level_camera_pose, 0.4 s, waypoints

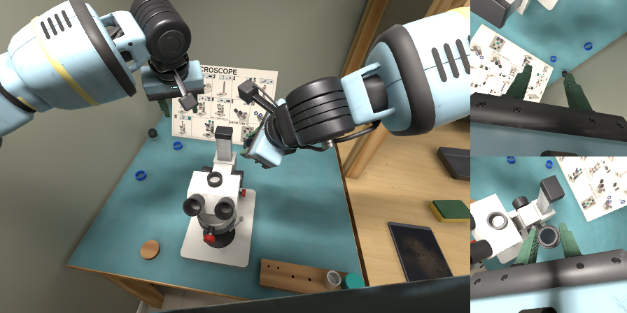R 33 328 340, -36 77 52, 42 -37 83, 34. L -129 302 436, -9 93 35, -97 0 -25, 54. Base. Head -6 47. Camera 646, 0 73 68, 100 0 0
R508582335464577552542463583034 L468576359491593535403500475054 B500500500 E500500

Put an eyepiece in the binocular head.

R495573315457577547497447585026
